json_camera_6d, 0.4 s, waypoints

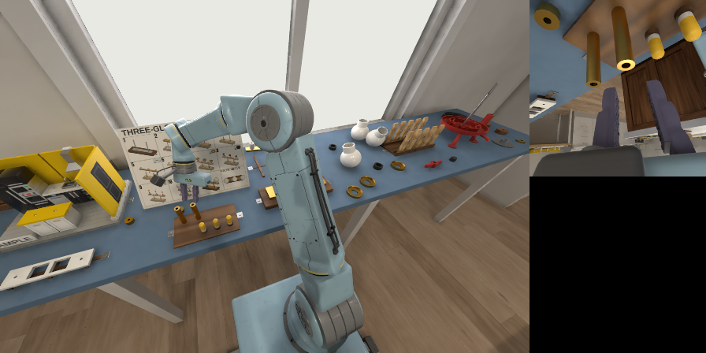R -253 66 577, -9 94 33, 98 14 -15, 27. Base. Camera 1430, 0 -72 -69
{"arm": {"position": [-0.253, 0.066, 0.577], "rotation": [0.186, -0.305, 0.934, 0.979, 0.142, -0.148], "gripper": 0.027}, "base": [0.000, 0.000, 0.000]}

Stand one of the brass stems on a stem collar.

{"arm": {"position": [-0.251, 0.095, 0.604], "rotation": [0.185, -0.305, 0.934, 0.979, 0.143, -0.148], "gripper": 0.027}, "base": [0.000, 0.000, 0.000]}
